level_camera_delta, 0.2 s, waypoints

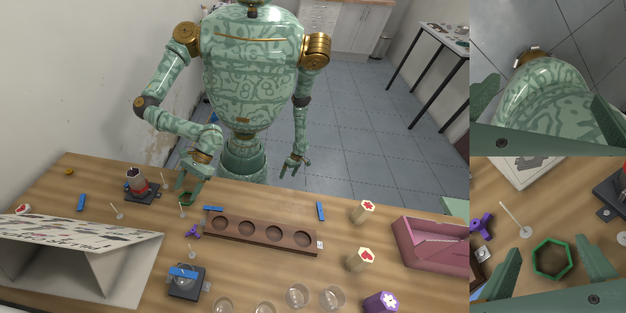R -155 633 431, -43 71 -56, -80 0 60, 66. L 355 1049 843, -25 90 -35, -78 -40 -48, 110. Base. Camera 1522, 2 72 69, 100 -3 0

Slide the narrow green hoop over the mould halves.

R500508500500500500500 L500500500499500501500 B500499500
